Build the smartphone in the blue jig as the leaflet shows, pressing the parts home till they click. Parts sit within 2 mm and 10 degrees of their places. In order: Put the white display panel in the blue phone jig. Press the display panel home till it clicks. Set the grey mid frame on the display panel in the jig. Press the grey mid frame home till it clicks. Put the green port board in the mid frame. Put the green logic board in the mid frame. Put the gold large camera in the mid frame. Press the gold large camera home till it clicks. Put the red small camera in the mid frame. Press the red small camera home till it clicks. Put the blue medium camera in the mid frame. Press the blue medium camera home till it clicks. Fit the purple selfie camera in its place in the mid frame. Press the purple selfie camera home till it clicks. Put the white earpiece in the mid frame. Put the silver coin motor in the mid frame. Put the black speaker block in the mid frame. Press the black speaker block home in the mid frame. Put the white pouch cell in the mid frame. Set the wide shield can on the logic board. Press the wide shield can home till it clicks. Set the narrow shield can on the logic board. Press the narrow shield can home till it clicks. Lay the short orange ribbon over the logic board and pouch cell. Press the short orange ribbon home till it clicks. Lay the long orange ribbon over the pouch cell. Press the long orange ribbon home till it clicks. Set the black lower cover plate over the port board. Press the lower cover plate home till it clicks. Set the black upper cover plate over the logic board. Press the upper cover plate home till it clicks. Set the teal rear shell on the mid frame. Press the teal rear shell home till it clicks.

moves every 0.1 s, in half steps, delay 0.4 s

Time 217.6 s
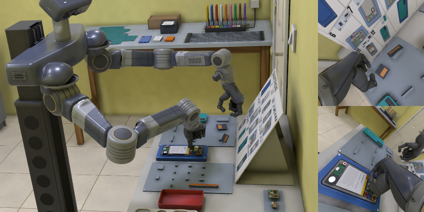C524 R514719651500600502522498598000t517542606i519551607m507545561r490544555l478543550e457668568 L554709696463592513416461539011t518472607i518435608m506456574r490460566l479461560e491662750

R521490413500498500500t499490502i498510502e479502481
R523494405t499496501i499503501e481502483
R525496401500498500500t500500501i500499500r500500502e484496485
R528498399t500501500i500499500l500500501e490494490
R528500399498498500500e498494496
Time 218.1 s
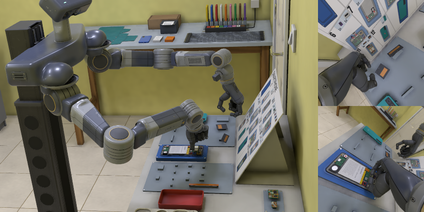C524 R517717639500600502521498598007t518531606i519563608m506543571r490540563l479539557e453667564 L554709696463592513416461539011t518472607i518435608m506456574r490460566l479461560e491662750

R525500401498496500500t500502500e504490500
R525500401
R525502401500498500500
R523506411
R521508425498498500500
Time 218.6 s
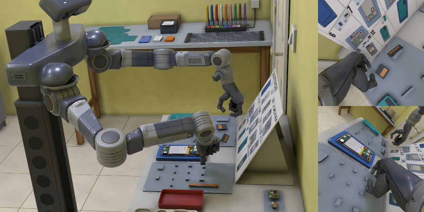C524 R525717612500600502519498598008t517530606i518564608m506543574r490540566l479539560e450666561 L554709696463592513416461538011t518472607i518435608m506456574r490460566l479461560e491662750

R514508444498498500500
R505506470
R500504488
hold
hold
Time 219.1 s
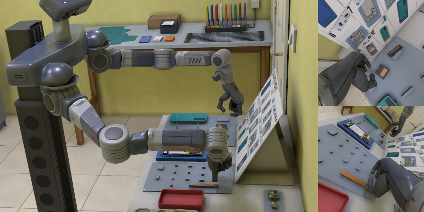C524 R532718587500600502517498599007t517532607i518564608m506543574r490540566l479539560e456664565 L554709696463592513416461538011t518472607i518435608m506456574r490460566l479461560e491662750

hold
hold
hold
R498500502
R498508502
R498516502
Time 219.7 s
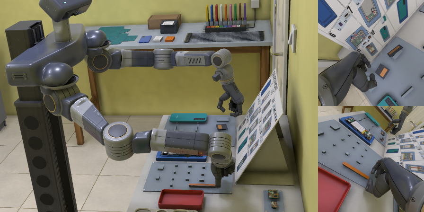C524 R533719584500600502516498599007t517532607i518564608m506543574r490540566l479539560e456664566 L554709696463592513416461539011t518472607i518435608m506456574r490460566l479461560e491662750

R498514502
R498510502500500498500
Re504496502
hold
hold
Rt500503500i500498500
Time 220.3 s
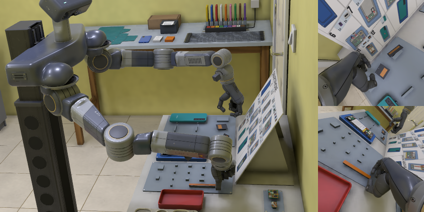C524 R533723585500600502517498599007t517532607i518564608m506543574r490540566l479539560e457665566 L554709696463592513416461538011t518472607i518435608m506456574r490460566l479461560e491662750

Ri500497500
Rt500503500i500497500
Rt500502500i500497500
Rt500502500i500497500
Ri500497500
Rt500497500i500496500
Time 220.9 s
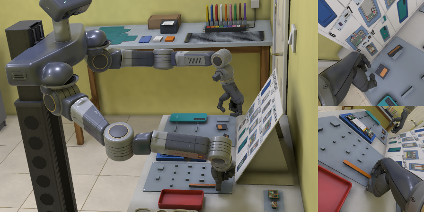C524 R533723585501600502517498599004t517534607i518562608m506543574r490540566l479539560e457664566 L554709696463592513416461538011t518472607i518435608m506456574r490460566l479461560e491662750

hold
Ri500496500
Ri501496500
Ri500498499
Rt501504499i501499498m500500499r500500499l500500499
Ri500498499m500500501r499500500l501500500
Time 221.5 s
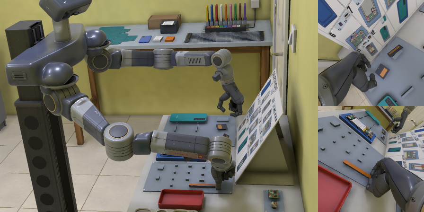C524 R533723585501600502517498599002t517533607i518557609m506543574r490540566l479539560e457664566 L554709696463592513416461538011t518472607i518435608m506456574r490460566l479461560e491661750

Rt500505500
Rt500501499i500500499
Ri500499498m500501498r500500498l500501498
Rt500502498i500497498m500500497r500500497l500500497
Rm500500497
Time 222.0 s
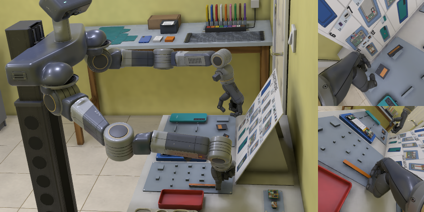C524 R533723585501600502517498599000t518535607i519555608m506543574r490540565l479539559e456664566 L554709696463592513416461538011t518472607i518435608m506456574r490460566l479461560e491661750

Rm500500497r500501497l500500498
hold
Rm500500498l500501498
hold
R498494500
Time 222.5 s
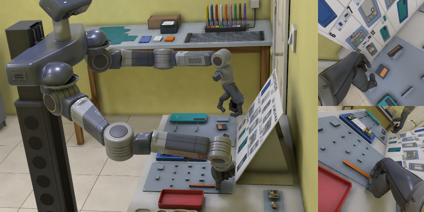C524 R533723585501600502517498599000t517535606i519555608m506543571r490540563l479539557e457664566 L554709696463592513416461538011t518472607i518435608m506456574r490460566l479461560e491661750

R496486502
R496478508
R493474516
R487476538
R480480561500498500500
R473488581e482506487
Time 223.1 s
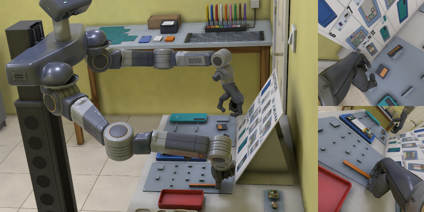C524 R533721585501600502517498599000t517535606i519555608m506543569r490541561l478540555e456664565 L554709696463592513416461538011t518472607i518435608m506456574r490460566l479461560e491661750

R471496593e486510492
R469498599502500498500e490512496
R469498599e494512500
R469500599e504510506
R471500599500498500500e512508512
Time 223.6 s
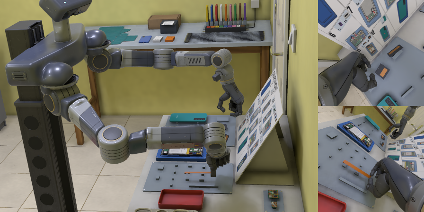C524 R528716600501600501516498599000t517535606i519555608m506543569r490541561l478540555e451665561 L554709696463592513416461538011t518472607i518435608m506456574r490460566l479461560e491662750

R471502599e515508517
R469504597e517508519
R471508585502500498500e517504517
R478508569e517508519
R486506546e513510516
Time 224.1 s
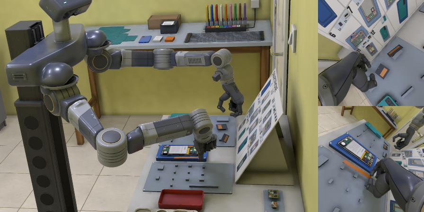C524 R520717627501600502515498599000t517535606i519555608m506543569r490541561l478540555e452667563 L554709696463592513416461539011t518472607i518435608m506456574r490460566l479461560e491662750

R491506524e508502508
Re504502504
hold
R498500500
hold
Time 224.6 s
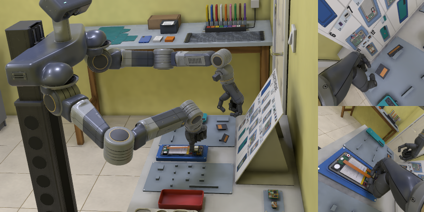C524 R515719646502600503515497599000t517535606i519555608m506543569r490541561l478540555e456668567 L554709696463592513416461539011t518472607i518435608m506456574r490460566l479461560e491662750

R498498500500498500500
hold
hold
hold
hold
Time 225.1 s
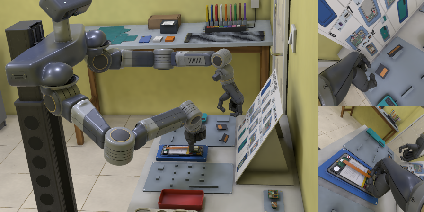C524 R514719646502600503514497599000t517535606i519555608m506543569r490541561l478540555e456669567 L554709696463592513416461539011t518472607i518435608m506456574r490460566l479461560e491662750

R500500498502500504500t500502499i501496498
R502502498504500506500
R500504500504500506500
R498504500
hold
R498502500t500502499i500498499
Rt500501500i500499500
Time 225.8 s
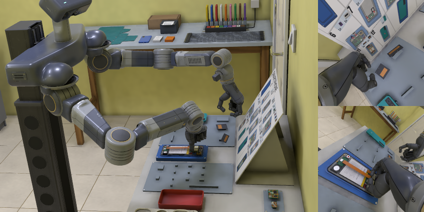C524 R515720646499600505514496599000t517534606i519555608m506543569r490541561l478540555e456670568 L554709696463592513416461539011t518472607i518435608m506456574r490460566l479461560e491662750

Rt500499500i500501500
Rt500497500i500502500
Rt500496501i500504500
Rt500497500
Rt500498500
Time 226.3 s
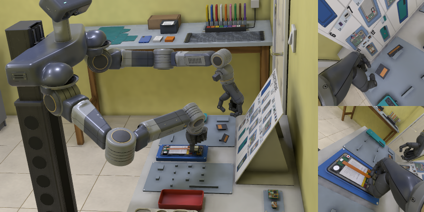C524 R515720646498600505514495599000t517534607i519555608m506543569r490541561l478540555e456670568 L554709696463592513416461539011t518472607i518435608m506456574r490460566l479461560e491662750

hold
R498498500
R498492500
R498486500i500501500
Rt500502500i499502500m500500503r500500502l500500502
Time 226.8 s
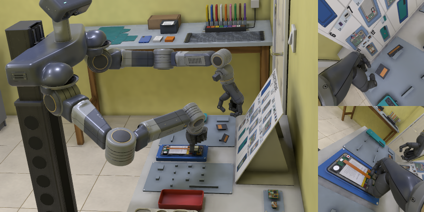C524 R515720646498600505514495599006t517530606i519558608m506543569r490541561l478540555e456670568 L554709696463592513416461539011t518472607i518435608m506456574r490460566l479461560e491662750

R498496500i499502500m500500504r500499503
Rt500502500m500500504r500499503
Rr500500502l501500502
Rm500500502r500500502
Rr500500502
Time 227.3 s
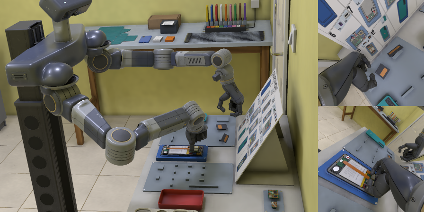C524 R515719646498600505514495599005t517532607i518560608m506543571r490541563l478540556e456669568 L554709696463592513416461539011t518472607i518435608m506456574r490460566l479461560e491662750

R496498500t500504500i500496500l500499502
R488498502t500505500i500495500
R476496503498500498500i501495500
R456496506i501495500e483494481
R438496510498500498500t500501500i501495500
R428498512498500498500t500502500i500495500
R425500513498500498500t500502500
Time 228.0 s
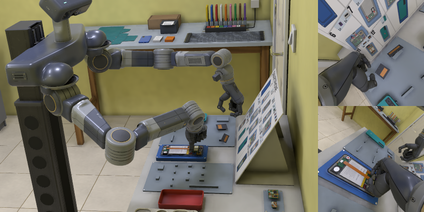C524 R513718646498600505514496599000t517536607i518557608m506543574r490540566l478539560e455669567 L554709696463592513416461539011t518472607i518435608m506456574r490460566l479461560e491662750

R438502512t500504499i500499499e481494483
R456504508498500500500t500505499i500499499e488492488
R474504503t501503498i501496497l501500499e494500496
Rt501501499i501496498m500500497r500500497l501500497
hold
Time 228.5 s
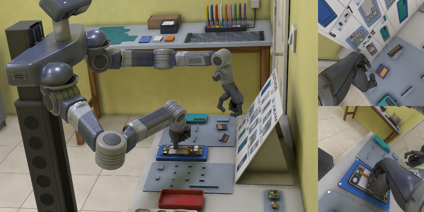C524 R496718649501600503514497599000t517538607i519552609m506543574r490540566l478539560e448668560 L554709696463592513416461539011t518472607i518435608m506456574r490460566l479461560e491662750

R498500500m500500497r500500497l500500497
R498502502t500502499i500498499m500500497r500501498l500501498
R498504500r500501498
R498506500m500501498r500501498
R498506500
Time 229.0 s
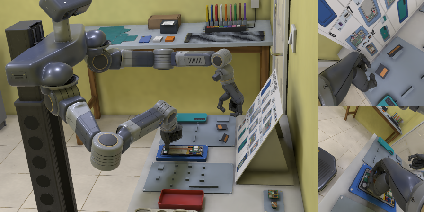C524 R492719650501600502514498599000t518539606i520551608m506543571r490540564l479539557e447668559 L554709696463592513416461539011t518472607i518435608m506456574r490460566l479461560e491662750

R498504498
hold
R498502498t502513492i503489492
Rt504524482i505479482m500500499r500500499l500500499
Rt506529475i507475475m500500497r500501498l500501498
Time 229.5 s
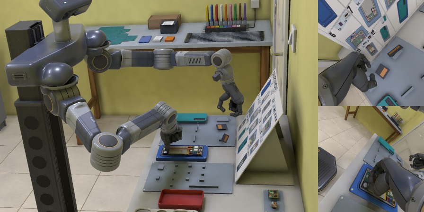C524 R492720650501600502514498599000t518539606i519551608m506544568r490541561l479540555e447669559 L554709696463592513416461539011t518472607i518435608m506456574r490460566l479461560e491662750

Rr500501497
Rm500500497l501501498
Rm500501497r500501498l500501498
R498502500t505524479i506477479m500500497r500501497l500501498
Rt504520484i505481484m500500497l500501498
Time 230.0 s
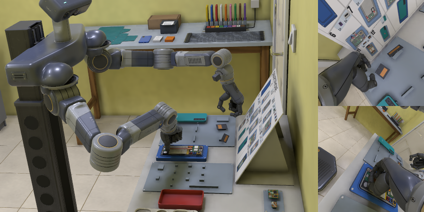C524 R492720650500600502514498599000t518541606i519551607m506544566r490542559l478541554e446669559 L554709696463592513416461539011t518472607i518435608m506456574r490460566l479461560e491662750

R498500500t503516487i504485488m500501497r499501498l500501498
R498498500t502511491i503489492m500501497r499501498l500501498
R506492498t501508493i502493494r500501498
R524488497t501503496i502498497m500501498r500501498l500501498
R540490495t500498499i501502500m500501499
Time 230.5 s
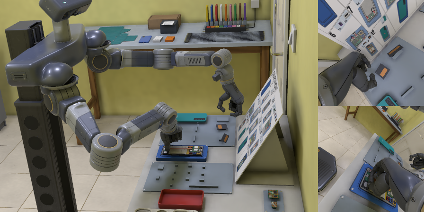C524 R492720650500600502514498599000t518541606i519551607m507545561r490543555l478543550e446669559 L554709696463592513416461539011t518472607i518435608m506456574r490460566l479461560e491662750

R550494494i500502501m500500503r500500502l501499502
R542498493m500498506r500499504l501497504e522494515
R522500497t500504498i500497498m500498507r500498505l501497505
R506502498t502516490i503485489m500499505r500498504
Rt505525481i506478480m500500502r500500501
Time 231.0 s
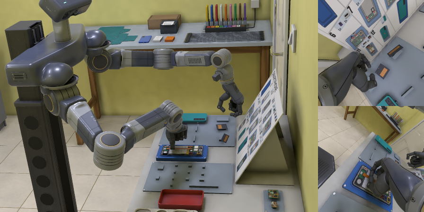C524 R500719648500600502514498599000t518539605i520552606m507546559r490544554l478543549e450669562 L554709696463592513416461538011t518472607i518435608m506456574r490460566l479461560e491662750

R498502500t504522482i505480482m500500497r500501497l500501498
R498506500t504518487i505484487m500500497r500501497
R498510500t503514490i504487490m500500497
R498510500t502509493i503491493m500501497r500501498l500501498
R498508500t501504496i502495496r500501498
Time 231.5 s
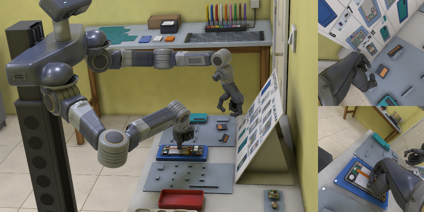C524 R503719648500600502514498599000t517541604i520551606m507544566r490542558l478541553e451668563 L554709696463592513416461539011t518472607i518435608m506456574r490460566l479461560e491662750

Rt502506496i502493496m500501497r499501498l500501498
Rt504517488i504484488m500500501r499500500l501500500
Rt506526479i505477479l501500501
R498504498t506526480r500500501
Rt506526480i506476479
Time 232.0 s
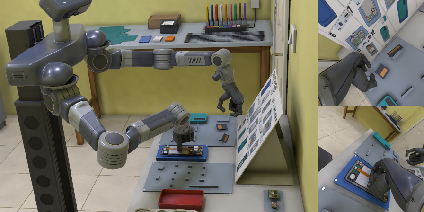C524 R503721648501600502514498599000t517541603i521551605m507545561r490543554l478542550e451670563 L554709696463592513416461539011t518472607i518435608m506456574r490460566l479461560e491662750

Rt506526479
R498498498i507475477
R498492500t507526478
R500490500
R498488500t506523481i506477480m500501498r500501498l500500499
Rt505519484i506480483m500501497l499501498
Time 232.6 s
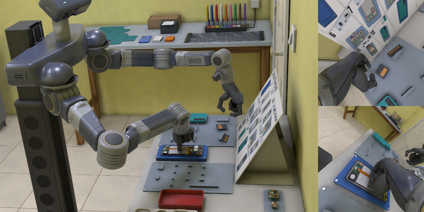C524 R503721648500600502514498599000t517543604i519552606m507545562r490543555l478542550e451670563 L554709696463592513416461539011t518472607i518435608m506456574r490460566l479461560e491662750

Rt504515488i505483487r500501498
Rt503511491i504488491m500501498r500501498l500501498
Rt502507494i502492494m500501498l500501499
Rt502502498i502497498l500501499
Rt501497501i501501501m500501500
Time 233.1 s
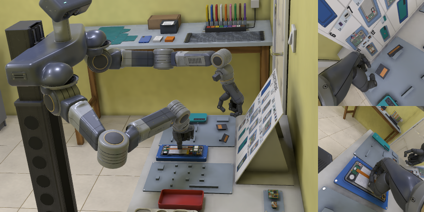C524 R503719648501600502514498599000t517542604i519551607m507546559r490544554l477543549e451669563 L554709696463592513416461538011t518472607i518435608m506456574r490460566l479461560e491662750

R498498500i500502501m500500502r500500501l501498501 Lt500496500i500503500
R496492492t500493502i499507502m500499505r500499501l501498503 L496498498498506498500t500495500i500505500
R493484480t498485503i497518502m500499507r500498505l502496506 L494498494498514496500
R485472461t498478501i496524500m500498512r500497512l502497510 L490498486496522492500t500497500i501505500
R480460443t498482500i497519499m500499507l501498508e465480469 L489498478496530490500i501505500
R476454431498500500500t500490499m499500506e455474462 L487498476494534490500t500498500i501505500
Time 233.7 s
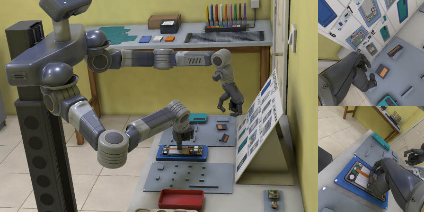C524 R503718647500600502514498599000t517538605i520554608m507546561r490543554l477543549e451669562 L554709696464592513417462540007t518469607i518437608m506457574r490460566l479461560e491662750

R475452423m499500504l500500502e451476464 L487498474494534490500t500498500i500505500
R475454421t501500500i499500500e445482466 L487498474492534492500t500497500i500505500
R475460423i500499500e447486472 L487498474492534492500t500497500i500504500
R475472423e447490476 L487498476492532492500t500497499
R475486423e451496482 L487498476490532492500t500496499
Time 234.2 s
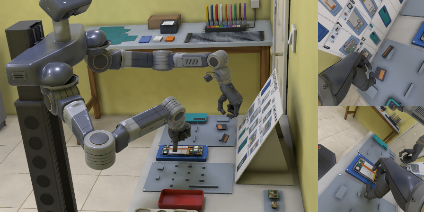C524 R498708631501600501514499599030t516516607i516578608m506544573r490540566l479539559e440664553 L552709691476596517428471563000t518465607i519445608m506457574r490460566l479461560e490664751

R475494423e449498484 L487500476490534494500t500496499
R475498423498500502500t500501500i500499500 L487500476490534494500t500496500
R476500427 L489500476490532494500t500498499i501504498
R478500435 L489502476490532496500i501504498m500500497r500500497l500500498
R484498451 L489510476490534496500l500500497
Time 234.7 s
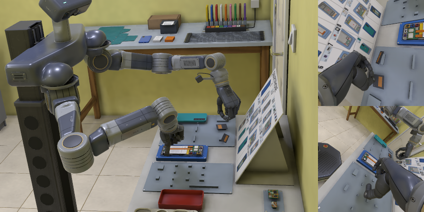C524 R491702609501600501514499599029t516516607i516577608m506544574r490540566l479539559e424661547 L549709683489598515451481585000t518461607i519448608m506457574r490460566l479461560e489668751

R489498470 L489520478488534496500m500500497r500500497
R494500488 L489526478488534498500m500500497r500499498l501499498
Re500492498 L489530478490534498500r500499498l500499498
L491528482490532498500m500500498
L490524486488530500500r500500499l500500499
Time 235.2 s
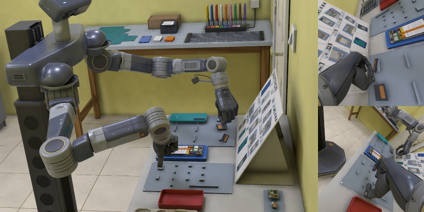C524 R487702594500600501514499599028t516517607i516577608m506544574r490540566l479539559e414663545 L547712676497600508479492598000t517461607i520449608m506457571r490460563l478461557e489672748

L494520492492520500500
L496514496496510500500i500502498
L498506500
L498502502
hold
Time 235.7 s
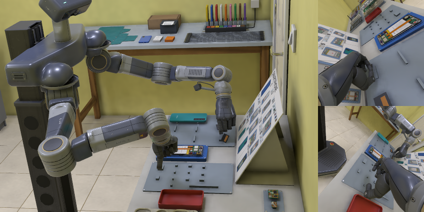C524 R486702593500600500514500599028t516517607i516577608m506544574r490540566l479539559e414662545 L545719671499600499507501600000t517461607i520449608m507456569r490459561l478460555e489677742

hold
hold
Li500501499
Lt500499499
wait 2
Li501502499
hold
L498504502
L498508502
L498508500
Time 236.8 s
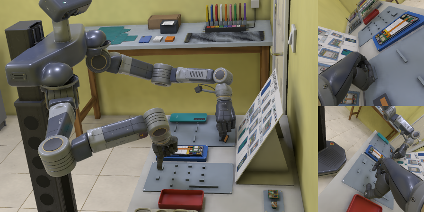C524 R487702593500600500514500599028t516517607i516577608m506544574r490540566l479539559e414662545 L545720670499600498508502600000t517461606i519449608m507456569r490459561l478460555e489677741

L498506500
L498506502e502496500
L498504502i500502499
L502502500
L506500498
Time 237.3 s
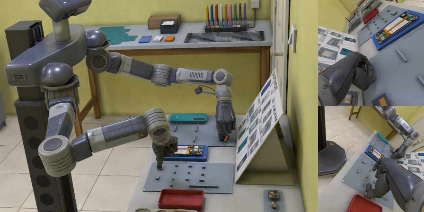C524 R487702593500600500514500599028t516517607i516577608m506544574r490540566l479539559e414662545 L545722670499600498508502600000t517461606i520449608m507456569r490459561l478460555e489678741

L508498496
L510498498
L510498498
L508498498
L506500496t501498499
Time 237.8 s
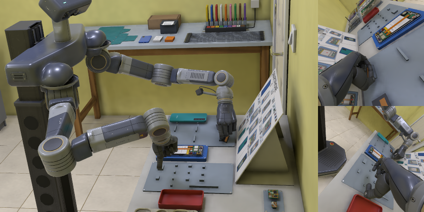C524 R487702593500600500514500599028t516517607i516577608m506544574r490540566l479539559e414662545 L547723670499600498508502600000t517461606i520449608m507456569r490459561l478460555e490677740

L508502498
L508502498
L506502498t500498499
L504506500
L502510500
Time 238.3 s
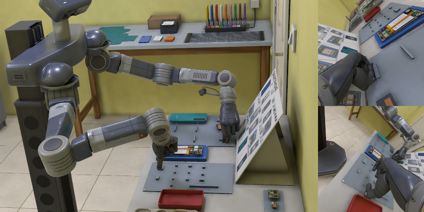C524 R487702593500600500514500599028t516517607i516577608m506544574r490540566l479539559e414662545 L549723669499600498508502600000t518461606i520449608m507456569r490459561l478460555e491675737

L500508498
L498502494
L496502490t502488493i502510493
L496502486t504477484i505520484m500500499r500499499
L494502486t506471476i507525476m500499498r500499498l500499498
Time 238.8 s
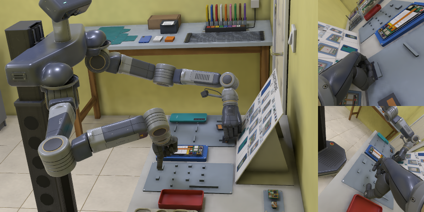C524 R486702593500600500514500599028t516517607i516577608m506544574r490540566l479539559e414662545 L551725668499600498508502600000t518461606i520449607m507456569r490459561l478460555e492675734

L492500486i507525476m500500497r500500497
L492502486t506471475m500500497r499499497l500499498
L493502484m500500497l500499498
L493502484m500499498r500499498
L493502484t505474478i506524478
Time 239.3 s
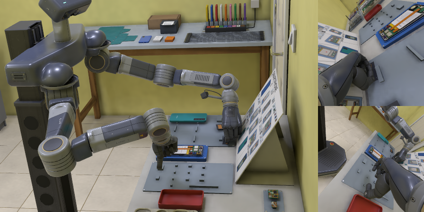C524 R486702593500600500514500599028t516517607i516577608m506544574r490540566l479539559e414662545 L550725664499600498508502600000t517459606i519450607m507456567r490458559l478459553e492675732

L492502486t505475479i506523479
L492502486t504477481i505521482m500499499r500499499l500500499
L494502492t504481485i505517486m500499497r499499498l500499498
L496502498t503484488i504514489
Lt502487490i503511491m500499497r500499498l500499498
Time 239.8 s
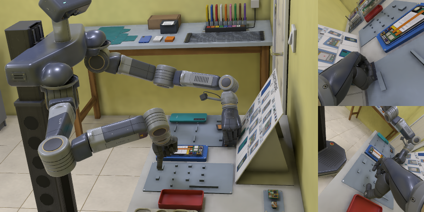C524 R486702593500600500514500599028t516517607i516577608m506544574r490540566l479539559e414662545 L549725660499600498508502600000t517458606i519450607m507455564r490458556l478458552e492675730

Lt502490492i503509493m500499498r500499498
Lt501494495i502505496m500499498r500499498l500499498
Lt500499498i501501499m500499498r500499498
L498498502t500502500i500498501m500501501r500499500l500501501
L498492502t501491494i500507495m500502505r500501504l501502504
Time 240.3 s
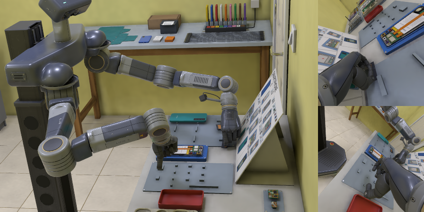C524 R487702593500600500514500599028t516517607i516577608m506544574r490540566l479539559e414662545 L549725658499600498508502600000t517459605i519449607m507454560r490456554l477457549e492675729

L498484502t504479484i504518485m500502506l502502504
L498476502t506472476i507524477m500501504
L498472502500498498500t505475479i506522480r500500501l501501501e506484506
L498476502500492498500t503487491i503509492m500500504r500501502l500501502
L498484502500482500500t500508500i499491500m500501505r500502506l501502506
